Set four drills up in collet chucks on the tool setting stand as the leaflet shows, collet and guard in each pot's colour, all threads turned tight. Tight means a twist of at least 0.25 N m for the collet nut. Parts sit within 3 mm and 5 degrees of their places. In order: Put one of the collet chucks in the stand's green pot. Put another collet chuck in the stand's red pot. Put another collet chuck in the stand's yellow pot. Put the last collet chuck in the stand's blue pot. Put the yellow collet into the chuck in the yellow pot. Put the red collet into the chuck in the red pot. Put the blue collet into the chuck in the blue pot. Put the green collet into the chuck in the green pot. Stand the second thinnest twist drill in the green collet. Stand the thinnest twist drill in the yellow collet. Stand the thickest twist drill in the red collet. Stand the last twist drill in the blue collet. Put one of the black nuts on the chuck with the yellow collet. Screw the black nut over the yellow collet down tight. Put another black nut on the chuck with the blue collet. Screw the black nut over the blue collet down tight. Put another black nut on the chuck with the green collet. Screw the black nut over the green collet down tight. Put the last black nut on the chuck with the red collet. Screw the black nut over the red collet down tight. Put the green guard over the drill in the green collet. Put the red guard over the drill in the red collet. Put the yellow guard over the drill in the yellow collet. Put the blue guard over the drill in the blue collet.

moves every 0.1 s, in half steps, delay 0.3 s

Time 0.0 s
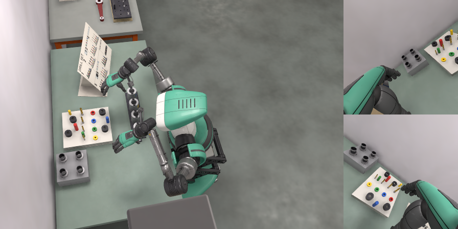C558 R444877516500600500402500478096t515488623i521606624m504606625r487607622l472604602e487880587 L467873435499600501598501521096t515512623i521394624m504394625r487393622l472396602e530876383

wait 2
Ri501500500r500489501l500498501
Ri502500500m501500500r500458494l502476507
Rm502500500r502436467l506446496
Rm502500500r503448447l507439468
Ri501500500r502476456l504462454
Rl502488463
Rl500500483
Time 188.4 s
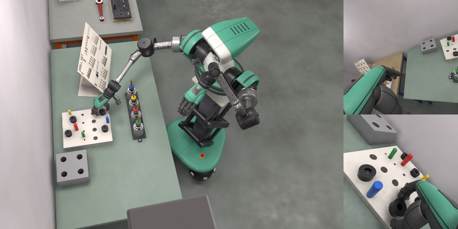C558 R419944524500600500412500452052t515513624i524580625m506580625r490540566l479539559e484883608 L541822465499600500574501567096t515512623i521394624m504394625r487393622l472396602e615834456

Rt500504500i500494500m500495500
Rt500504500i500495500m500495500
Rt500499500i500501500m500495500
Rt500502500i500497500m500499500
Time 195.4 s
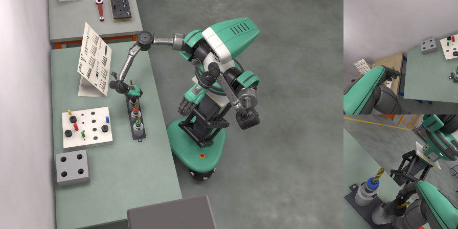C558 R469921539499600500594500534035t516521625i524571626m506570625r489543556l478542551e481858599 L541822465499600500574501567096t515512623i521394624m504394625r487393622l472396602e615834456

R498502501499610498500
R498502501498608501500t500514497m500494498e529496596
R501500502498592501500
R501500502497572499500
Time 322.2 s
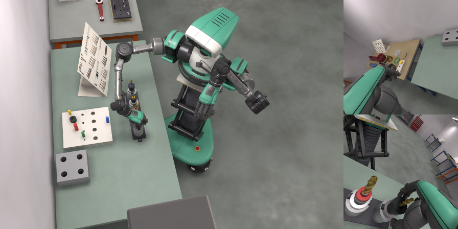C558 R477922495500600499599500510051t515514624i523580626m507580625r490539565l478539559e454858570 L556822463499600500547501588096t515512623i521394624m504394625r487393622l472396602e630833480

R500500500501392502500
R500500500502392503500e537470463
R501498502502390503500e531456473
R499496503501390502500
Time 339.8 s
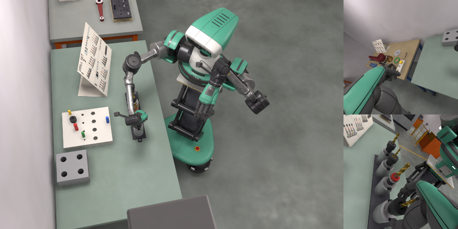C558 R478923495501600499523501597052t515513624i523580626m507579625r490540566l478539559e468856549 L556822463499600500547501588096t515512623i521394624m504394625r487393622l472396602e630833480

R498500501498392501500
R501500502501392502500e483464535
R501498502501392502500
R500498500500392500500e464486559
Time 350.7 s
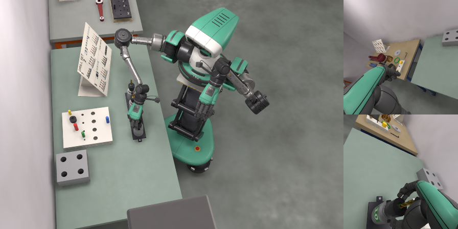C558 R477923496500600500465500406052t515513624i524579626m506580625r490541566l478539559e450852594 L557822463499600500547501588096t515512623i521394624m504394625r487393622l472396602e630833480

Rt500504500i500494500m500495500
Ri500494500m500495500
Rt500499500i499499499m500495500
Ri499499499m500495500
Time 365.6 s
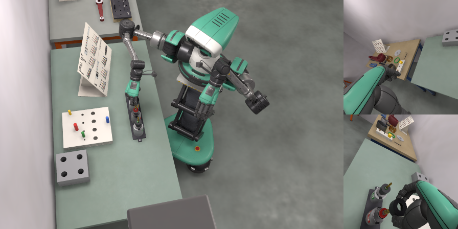C558 R473898518500600500478500402035t515521624i524571626m506571625r490542556l478542551e453861623 L557822463499600500547501588096t515512623i521394624m504394625r487393622l472396602e630833480

R503526501
R503530501
R503536501
R501544502
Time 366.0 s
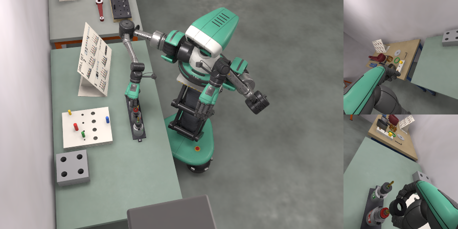C558 R473903517500600500478500402035t515521624i524571626m506571625r490542556l478542551e453862623 L556822463499600500547501588096t515512623i521394624m504394625r487393622l472396602e630833480

R500548500
R500544500
R501536502
R501526502
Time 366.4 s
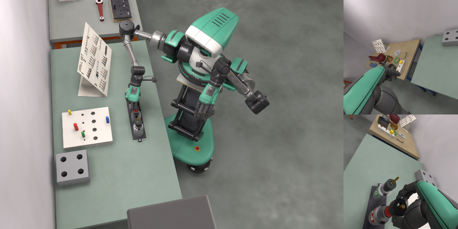C558 R473911517500600500478500402035t515521624i524571626m506571625r490542556l478542551e454863623 L557822463499600500547501588096t515512623i521394624m504394625r487393622l472396602e630833480

R502520499
R502512499
R500504500
hold
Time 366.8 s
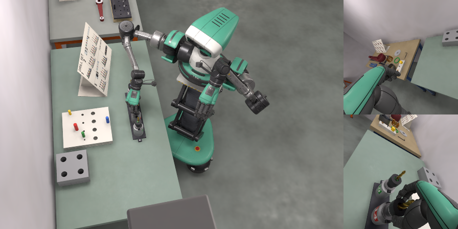C558 R473919517500600500478500402035t515521624i524571626m506571625r490542556l478542551e454864623 L556822463499600500547501588096t515512623i521394624m504394625r487393622l472396602e630833480

hold
hold
R500500500500528500500t503516497i498491498r500501500
R498502501500558500500t503515497i498492498m500493498
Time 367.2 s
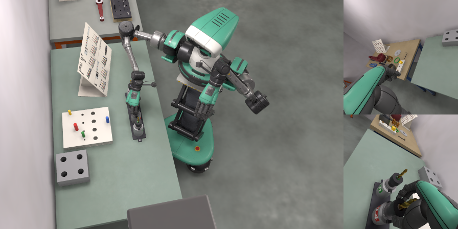C558 R473921517500600500478500402035t515521624i524570625m506571625r490542556l478542551e453864623 L556822463499600500547501588096t515512623i521394624m504394625r487393622l472396602e630833480

R498502501502582499500
R500502500502600499500t503514497e477476403
R500502500501608502500t502514497
R500502500501610502500
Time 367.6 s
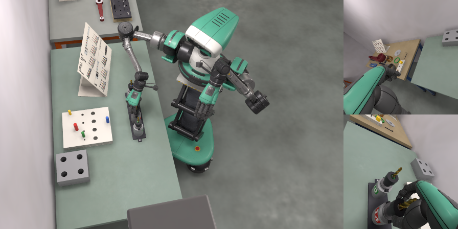C558 R473921517500600500452500413035t515521624i524570625m506571625r490543556l478542551e452864620 L557822463499600500547501588096t515512623i521394624m504394625r487393622l472396602e630833480

R502502499503612501500i499493498m500494498
R502502499503610501500t502514498e512482383
R502502499503610501500i499493499e522458396
R502502499502610499500e531442412 Le500500500
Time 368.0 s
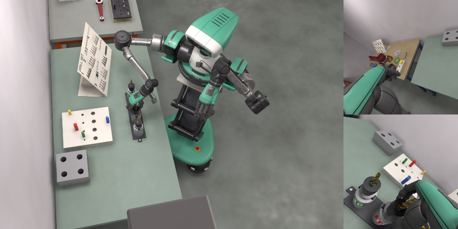C558 R473921517501600499403500475035t515520624i524570625m506570625r490543556l478542551e449860597 L557822463499600500547501588096t515512623i521394624m504394625r487393622l472396602e630833480

R502500499502610499500e533442429
R502500499502610499500e527468446
R501500497502610499500
R499502498502610499500
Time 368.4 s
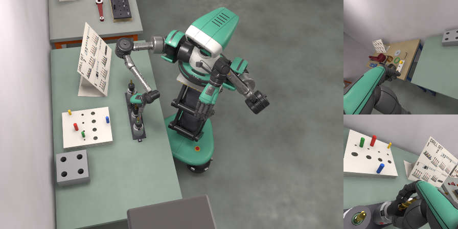C558 R473921518500600499416501554035t515521624i524571625m506571625r490543556l478542551e453852576 L557822463499600500547501588096t515512623i521394624m504394625r487393622l472396602e630833480

R499502498499610498500
R499502498499610498500
R499502498499610498500e486512524
R499502498499610498500
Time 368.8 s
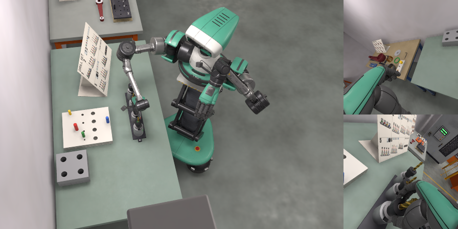C558 R473921517499600500483500598035t515521624i524571626m506571625r490543556l478542551e457850568 L557822463499600500547501588096t515512623i521394624m504394625r487393622l472396602e630833480

R499502498499612498500
R499502498497612499500
R499502498497610499500
R497502499497610499500
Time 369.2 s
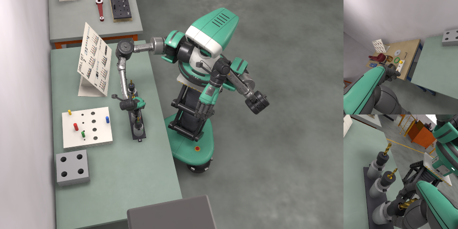C558 R474921517499600500560500580035t515521624i524571626m506571625r490543556l478542551e454853572 L557822463499600500547501588096t515512623i521394624m504394625r487393622l472396602e630834480

R497502499497612499500
R497502499497608499500
R497502499497592499500
R497502499497572499500
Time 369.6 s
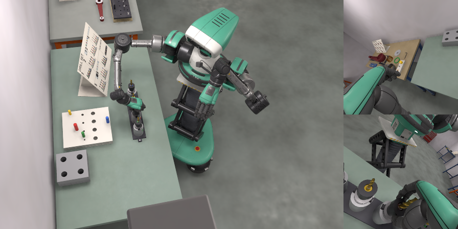C558 R473921517499600501600501509035t516521625i524571626m506571625r490543556l478542551e450856589 L557822463499600500547501588096t515512623i521394624m504394625r487393622l472396602e630833480

R497502499497542499500
Rt501513498
R499502498499502498500
hold
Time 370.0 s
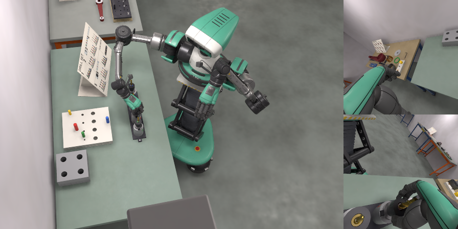C558 R473921517500600500587501450035t516521625i524571626m506571625r490543556l478542551e450859607 L557822463499600500547501588096t515512623i521394624m504394625r487393622l472396602e630833480

hold
R497502499t500510498i499494499m500496499
Rt500503500i500498500m500499500
Rt500499500i500501500m500501500
Rt500499500i500501500m500501500
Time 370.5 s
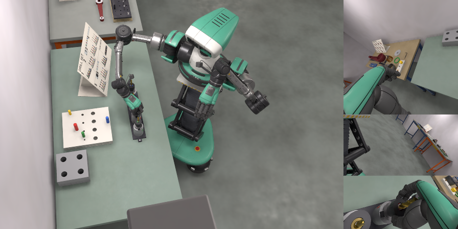C558 R473921517500600500585500448036t515521625i524571626m506571625r490543556l478542551e450860609 L557822463499600500547501588096t515512623i521394624m504394625r487393622l472396602e630833480

Rt500498500i500502500m500502500
Rt500498500i500502500m500502500
Rt500495500i500506500m500505500r500499501l500499501
Rt500495500i499507500m500506500r500499504l500500503
Rm500505500l500499503
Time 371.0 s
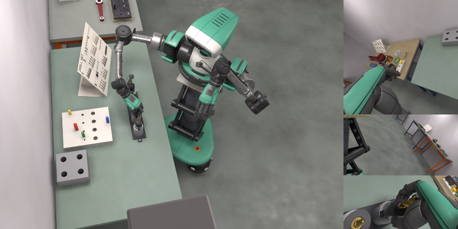C558 R473922517501600500585500448040t515518625i524573626m506573625r490543556l478542551e450860609 L556822463499600500547501588096t515512623i521394624m504394625r487393622l472396602e630833480

Rr500499507l501498506
Rr500499505l501499503
Rr500499505l500500503
R500500500500496500500l500500502
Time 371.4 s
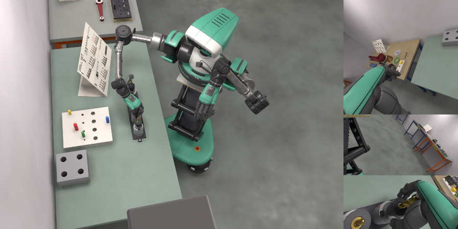C558 R473922517500600500585500448051t515514625i524580626m506579625r490542560l478541554e450860609 L557822463499600500547501588096t515512623i521394624m504394625r487393622l472396602e630833480

R500498500500472500500t500501500i500499500l500499503e496490472
R500498500500444500500
R501498497500418500500
R501500497500400500500
